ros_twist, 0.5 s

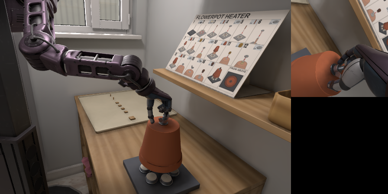R -117 -626 1035, -14 -17 -98, 64 -77 4, 30, tips 13 8 105, 14 65 105, 5 37 62, -8 33 55, -18 32 50. Base. Camera -659 -603 1319, 93 5 -37, 7 -100 5

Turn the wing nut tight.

twist: {linear: {x: -0.071, y: 0.001, z: -0.001}, angular: {x: -0.03, y: 0.03, z: 0.10}}
gripper: {position: 0.034}
thumb: {thumb_x: 0.000, thumb_y: 0.000, thumb_z: 0.000}
index: {index_x: -0.003, index_y: 0.005, index_z: 0.000}
middle: {middle_x: 0.000, middle_y: 0.000, middle_z: 0.000}
ring: {ring_x: 0.000, ring_y: 0.000, ring_z: 0.000}
little: {little_x: 0.000, little_y: 0.000, little_z: 0.000}
cmd_vel: {linear: {x: 0.000, y: 0.000}, angular: {z: 0.000}}
